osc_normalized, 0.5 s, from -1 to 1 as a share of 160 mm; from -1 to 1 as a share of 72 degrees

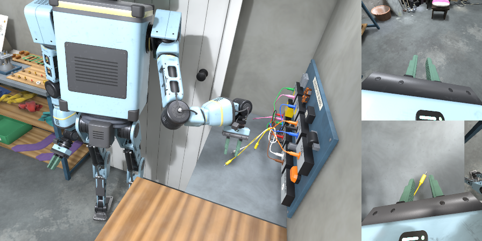R -191 -596 863, -44 4 -90, 7 100 1, 36. L -120 326 504, -80 26 -55, 42 89 -20, 22. Base. Camera -1047 -377 1598, 82 2 -58, 10 -99 11

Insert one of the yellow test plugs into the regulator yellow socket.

[-0.034, 0.004, -0.022, 0.000, 0.000, -0.004, 0.34, 0.000, 0.000, 0.000, 0.000, 0.000, 0.000, 0.60, 0.000, 0.000, 0.000]
